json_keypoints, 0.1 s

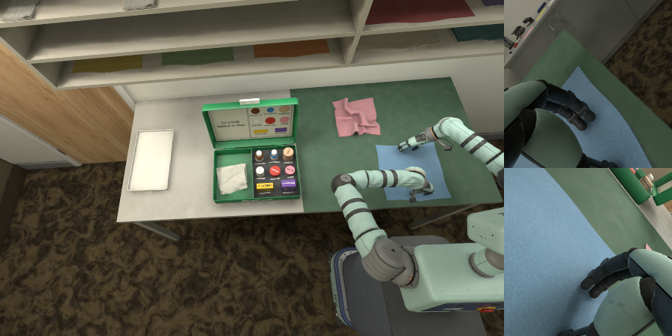R 611 -101 12, 1 2 -100, -1 100 2, 47, tips 12 9 104, 18 68 105, 3 68 105. L 390 -97 13, 0 -2 -100, -1 100 -2, 47, tips 12 -9 104, 18 -69 106, 3 -68 105. Base. Camera 40 578 1209, 39 6 -92, -2 -100 -7
{"right": {"points": [609.8, -103.3, 132.4, 611.0, -134.7, 11.9, 610.1, -67.8, 13.0], "thumb": [12.1, 8.6, 104.0], "index": [17.7, 67.7, 105.0], "middle": [3.4, 68.5, 105.0]}, "left": {"points": [390.2, -93.8, 132.9, 390.2, -63.2, 12.1, 390.7, -130.1, 13.7], "thumb": [12.1, -8.8, 104.5], "index": [17.8, -68.6, 105.7], "middle": [3.1, -68.1, 105.5]}, "base": [0.0, 0.0, 0.000]}

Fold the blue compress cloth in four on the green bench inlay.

{"right": {"points": [610.2, -104.1, 129.9, 611.0, -125.8, 9.4, 610.4, -76.9, 10.5], "thumb": [13.1, 14.2, 104.1], "index": [17.7, 62.8, 104.9], "middle": [3.4, 63.6, 105.0]}, "left": {"points": [390.9, -93.2, 130.7, 390.8, -72.1, 10.1, 391.2, -121.2, 11.5], "thumb": [13.0, -13.5, 104.5], "index": [17.8, -64.1, 105.7], "middle": [3.0, -63.2, 105.5]}}
